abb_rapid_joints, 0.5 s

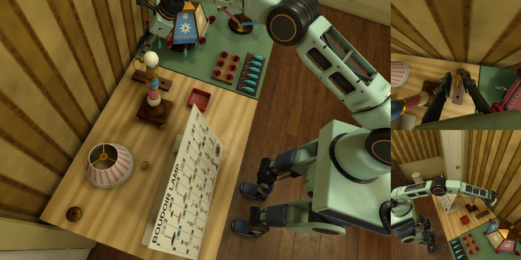R joints 25 70 2 44 27 49 -63, 777 -230 193, 45 20 -87, 39 -92 -1, 27. Torso joints 443. Base. Camera 457 373 929, 3 -43 -90, -95 -30 11
MoveAbsJ [25.4,70.0,1.7,44.1,27.3,49.0,-62.7], vmax, fine, tool0;
g_MoveTo 27.2;
Set_torso [442.6];
Set_base [0.0,0.0,0.0];

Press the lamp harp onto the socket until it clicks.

MoveAbsJ [25.5,72.4,2.2,43.7,27.5,47.1,-63.6], vmax, fine, tool0;
